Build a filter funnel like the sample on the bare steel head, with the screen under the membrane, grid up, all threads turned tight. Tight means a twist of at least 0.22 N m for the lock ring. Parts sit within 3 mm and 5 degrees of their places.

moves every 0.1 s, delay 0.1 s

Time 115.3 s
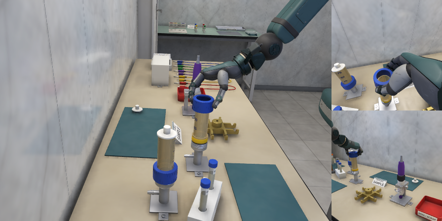C525 R529578435465573442415500552051t515512624i521578625m504578625e633477464

R500505500
R500505500
R500505500
R500506500
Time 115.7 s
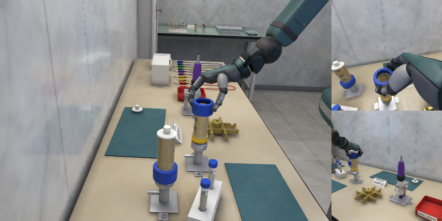C525 R529581435465573442415500552051t515512624i521578625m504578625e630478463

R500506501
R500505501
R500505500
R500505500
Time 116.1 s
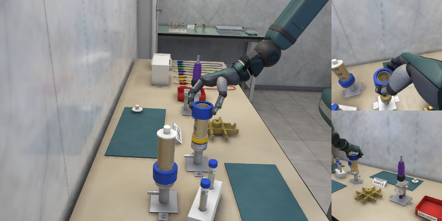C525 R529583435465573442415500552051t515512624i521578625m504578625e629479463

R500504500
hold
hold
hold
R500506500
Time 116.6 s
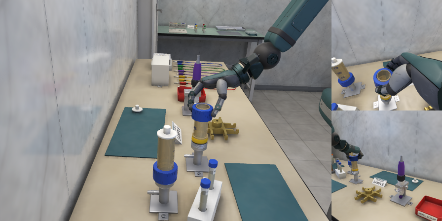C525 R529584435465573442415500552051t515512624i521578625m504578625e627479463

R500513500
R500517500
R500518500
R500519500
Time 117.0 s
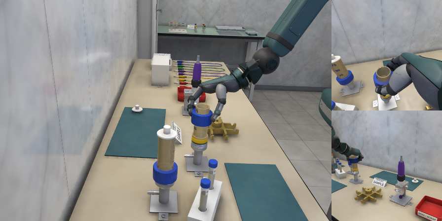C525 R529589435465574442415500552051t515512624i521578625m504578625e624481462

R500520500
R500517501t500525496
R500514501
R500511501
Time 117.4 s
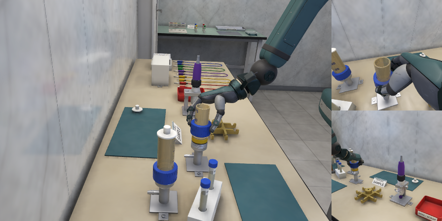C525 R529597435465574442415500552051t515512624i521578625m504578625e617485461

R500510500
R500508500
R500508501
R500509501
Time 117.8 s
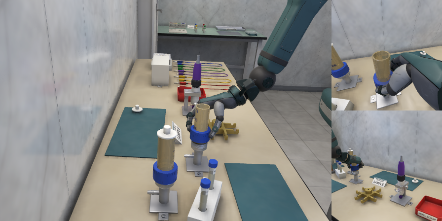C525 R529602435465573442415500552051t514512624i521578625m504578625e613487460

R500508500
R499505500
R498504500500500500500
R499503499
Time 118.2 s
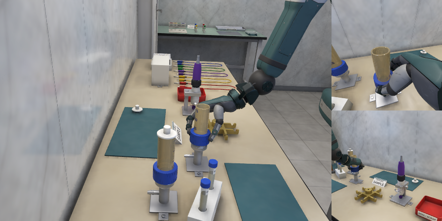C525 R529604436464573442415500553051t515512624i521577625m504578625e611489460

R500503498
R501503498
R502503500
R501503501
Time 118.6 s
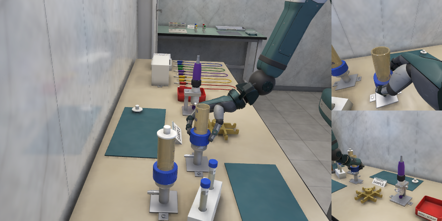C525 R529604436464573442415500553051t515512624i521578625m504578625e611488460

R500503502
R500502501
R500501499t500519497i500488498m500493498
Rt500507500i500496500m500498500
R500501499t500499500i500501500m500501500
